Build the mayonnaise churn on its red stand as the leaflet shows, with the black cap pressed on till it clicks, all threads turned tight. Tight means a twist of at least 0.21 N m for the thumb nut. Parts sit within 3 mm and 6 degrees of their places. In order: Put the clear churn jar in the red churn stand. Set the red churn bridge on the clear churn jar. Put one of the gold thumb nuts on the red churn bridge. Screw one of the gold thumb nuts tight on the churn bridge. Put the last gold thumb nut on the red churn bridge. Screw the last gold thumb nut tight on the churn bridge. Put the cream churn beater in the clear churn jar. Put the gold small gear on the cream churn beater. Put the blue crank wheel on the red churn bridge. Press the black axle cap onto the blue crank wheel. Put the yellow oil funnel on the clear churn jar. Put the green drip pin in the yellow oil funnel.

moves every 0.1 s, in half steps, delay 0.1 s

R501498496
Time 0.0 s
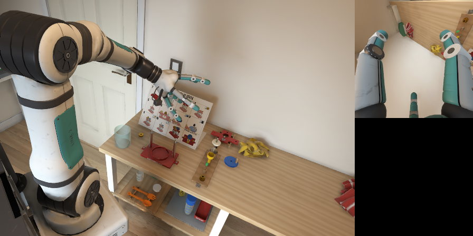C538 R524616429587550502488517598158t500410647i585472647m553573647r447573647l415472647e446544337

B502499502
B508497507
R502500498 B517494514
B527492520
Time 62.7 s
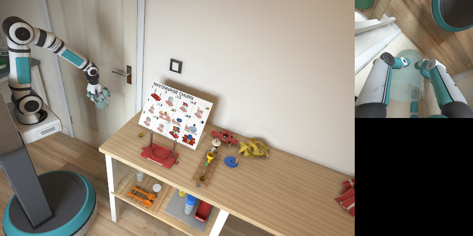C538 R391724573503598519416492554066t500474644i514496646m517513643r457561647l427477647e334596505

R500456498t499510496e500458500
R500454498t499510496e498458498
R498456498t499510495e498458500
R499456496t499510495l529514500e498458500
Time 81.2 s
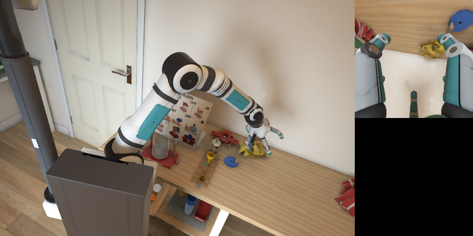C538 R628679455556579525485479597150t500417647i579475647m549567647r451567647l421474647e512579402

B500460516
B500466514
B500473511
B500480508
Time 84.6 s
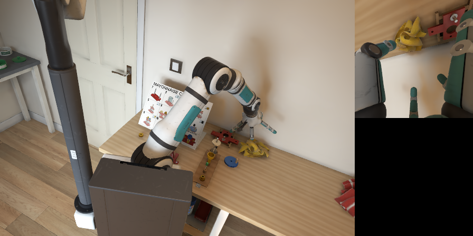C538 R625694495538587532522457588118t500433647i613463629m539554647r461554647l387463629e536588419

R452546576503540537500t500499500m499500500r501500500
R455550575495542538500t500503500r500499500
R455552573489542537500t500510500i498500501m496493500r504494500l501500501
R458558567485540534500t500502500i499500500m501500500r499500500l500500499
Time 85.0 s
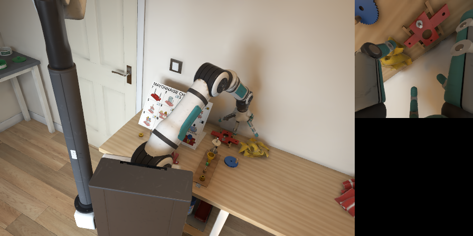C538 R615705511521595522559470575116t500432647i613463629m538554647r462552647l388463630e541601433

R463564562482536529500t500500499i501500499m501501500
R469568553483532525500r498503500l499500499
R473572542484528519500
R483562525487522512500l498499498
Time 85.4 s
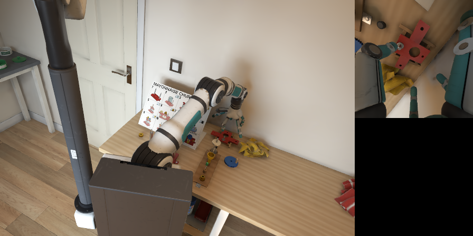C538 R607718523506600507579491561115t500434647i613463629m538553647r462552647l390464632e544619444

R489548512493514505500l496499496
R495524503498508502500
R498508500
hold
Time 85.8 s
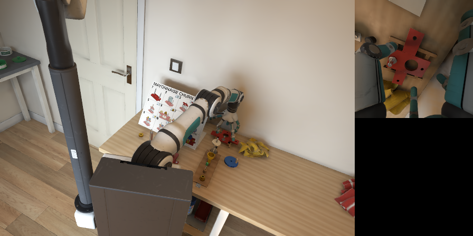C538 R605729526500600499586500551115t500434646i613463629m538553647r462553647l389464631e546634449

hold
R501508496502498500500
R503520496502496500500
R505532495500494500500
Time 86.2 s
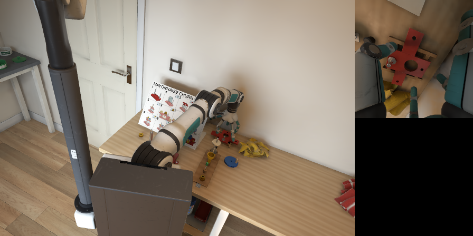C538 R605730527500600500586500551115t500434646i613463629m538553647r462553647l389464631e546635449

R503536496500494500500t500502501m500499500r501499500l498499498
R500534498t500506501m498497500r503496500
R498524498t500509500m495494500r505493500
R498510498t500510500m494492500r506492500
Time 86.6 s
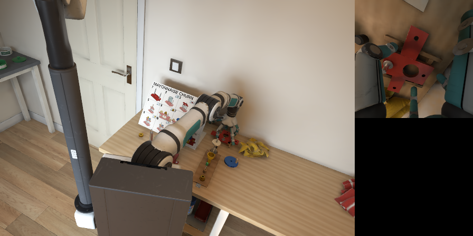C538 R606738526500600500584500554109t500438647i613463629m538551647r463551647l389464631e547641450

Rm493491500r506491500
Rm497496500r503496500
Rt500498500m497496500r500499500
Rt500505499i499500501m498497499r502497499
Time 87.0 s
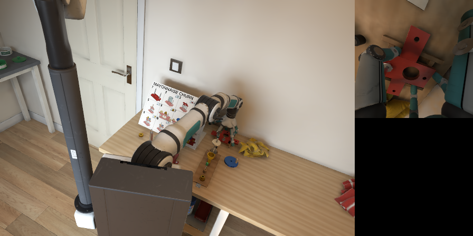C538 R606739526500600500584500554093t500445647i613463629m532544647r468544647l389464630e547641450

Rt500514497i495501505m493491498r507490498l501501501
Rt500523495i494502505m489485496r512484496l504502504
R498498498t500523494i494502505m488483495r513483496l507502506
Rt500523494i494502505m487482495r513482496l507502506
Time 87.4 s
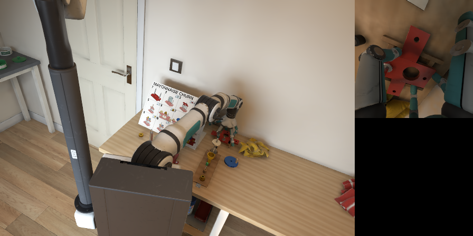C538 R606739526500600500584500554089t500448646i609464632m530542646r468543646l391465633e547641450

Rt500521495i494502505m488483496r512484496l506502505
R498494498t500518496i494502505m489485496r511486497l505501503
R498480498500498500500t500517497i494502504m489486497r511487498l503501502
R499462496m490486497r510488498
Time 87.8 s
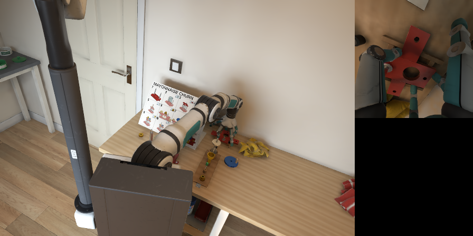C538 R606739526500600500584500554089t500448646i602467639m531542646r469542646l400468640e547641450

R500436488500492498500t500516496m490487497
R502418480500484500500i496501502
R500400471500474500500t500516497i495502503l498499498
R492396466500468500500i495502503r510489497
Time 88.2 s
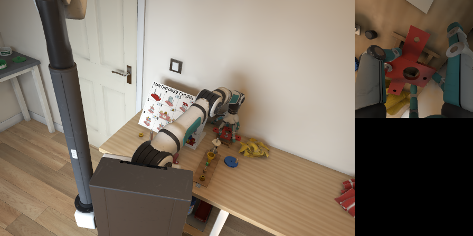C538 R607725524500600500579500561089t500448646i597469642m531542646r469542647l403468642e546627446

R483392462500462500500
R476396458498458500500
R466398455498454500500i498500501m490488497
R458404453498450500500
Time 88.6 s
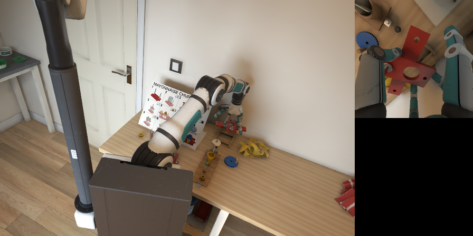C538 R603704515500600501558499582089t500448646i593470644m531542646r469543647l405469643e540606438

R450408451500446500500
R443414448500444502500
R435420446498442502500
R429428445498438500500
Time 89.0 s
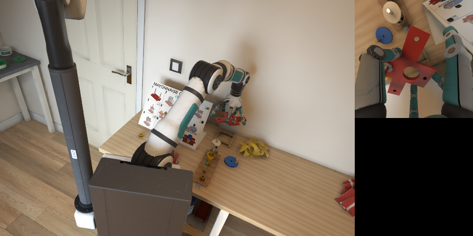C538 R594687506500600501526499597089t500448646i592470644m531542646r469543647l405469643e533593430

R423436446498434500500
R419442445498434500500
R415448444498432500500
R411456446500430502500
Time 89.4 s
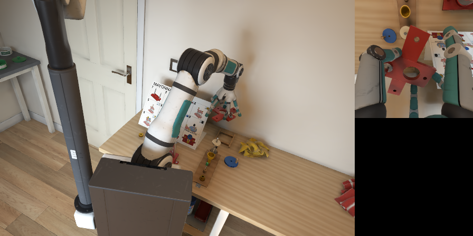C538 R576672493501600501472500596089t500448646i592470644m531542646r469543647l405469643e517576413

R407464447500428502500
R404470448498428500500
R402478450498426500500
R399486452500426500500
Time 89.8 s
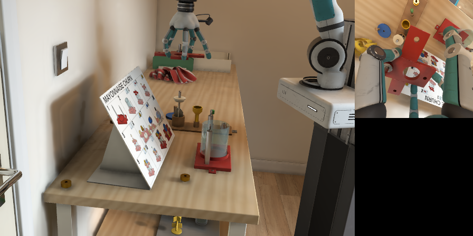C520 R514565607499600501460500409089t500448646i592470644m531542646r469543647l405469643e611469586

R577496420498426499500m489488497r511489497
R575504419499426497500
R569516418501426498500
R563526416500426500500
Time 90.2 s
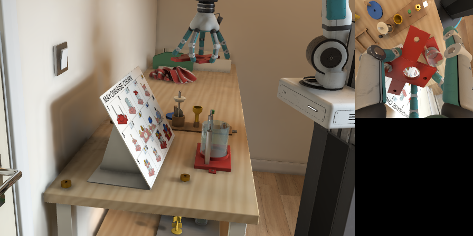C520 R530566589500600501514501401089t500448646i592470644m531542646r469543647l405469643e627467582

R556540417498428499500
R545554420498432499500
R528568428498438499500
R512578440498446499500
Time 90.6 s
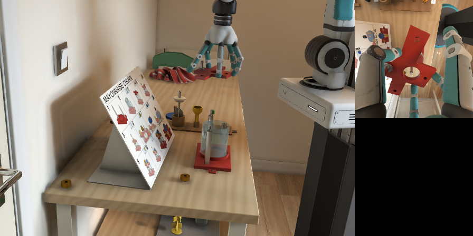C520 R541576571500600501562501422089t500448646i592470644m531542646r469543647l405469643e630467582

R499578455498460499500
R491572472499474502500
R493570489499488502500
R498568499
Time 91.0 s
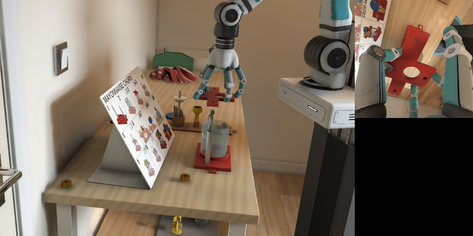C520 R541593562500600501581501441089t500448646i592470644m531542646r469543647l405469643e618468579

R501556503
R501538503
R501518503
hold
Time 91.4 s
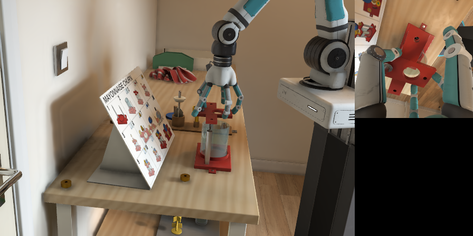C520 R540604562500600500581500441089t500448646i592470644m531542646r469543647l405469643e611469578

Rm488489498
hold
hold
hold
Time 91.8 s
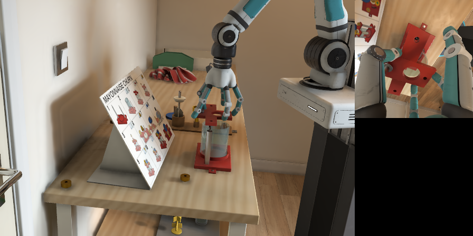C520 R540604562500600500581500441089t500448646i592470644m530543647r469543647l405469643e611469578

R501498503
R500498504
hold
Rt500515497r511490497
Rm489489497
hold
R502498504
R504500505497502501500r512489497
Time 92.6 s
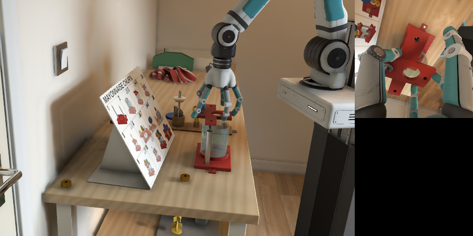C520 R540604562500600500581500441089t500448646i592470644m531543647r469543647l405469643e610469578

hold
R502500504497502501500
R501504503
R502506501
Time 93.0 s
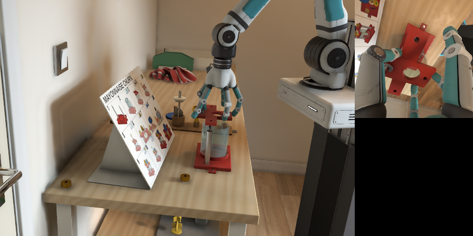C520 R540605563500600499580499440089t500448646i592470644m531543647r470543647l405469643e610469578

R500508500
R502508501
R501508503
R501508503
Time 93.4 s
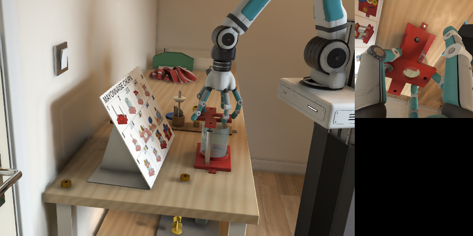C520 R540607562500600499580499440089t500448646i592470644m531543647r470543647l405469643e609470578

R502508501
R502508501
R502508501
R502508504
